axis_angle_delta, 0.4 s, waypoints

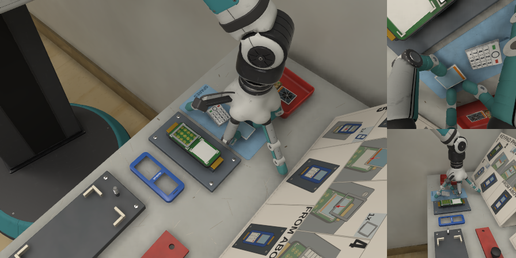R 566 360 10, 0 0 -100, -26 97 0, 36, tips 0 -25 133, 113 -37 129, 15 22 133, -16 21 133, -113 -36 129. Camera 821 29 658, -41 32 -85, 59 81 2

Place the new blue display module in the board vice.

gripper: 3.0; thumb: 0.0 0.3 -0.1; index: -0.6 0.2 0.5; middle: -0.2 -0.3 -0.2; ring: 0.2 -0.3 -0.2; little: 0.4 0.1 0.4
